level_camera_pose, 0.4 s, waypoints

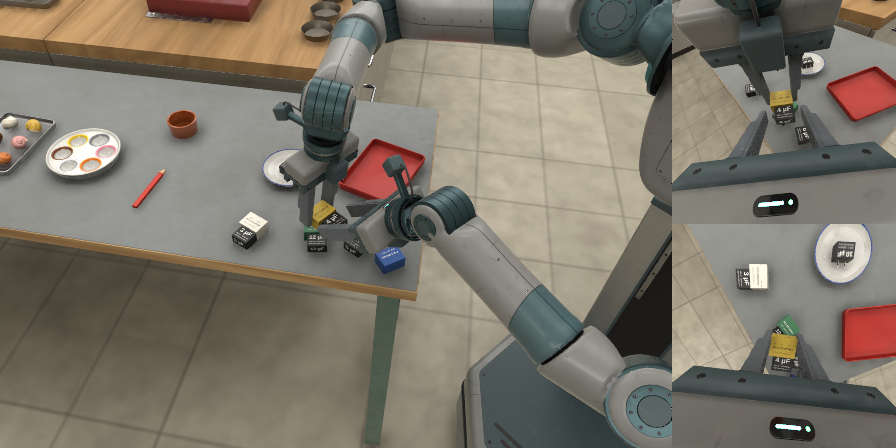R -39 758 721, -10 99 10, 69 0 72, 44. L 4 743 682, -55 63 55, 70 0 71, 62. Camera 843, 0 74 67, 100 0 0
R490689430490599510569500572044 L501686421445563555570500571062

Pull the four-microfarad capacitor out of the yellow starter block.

R490689430490599510569500572034 L500689422444562555570500571062
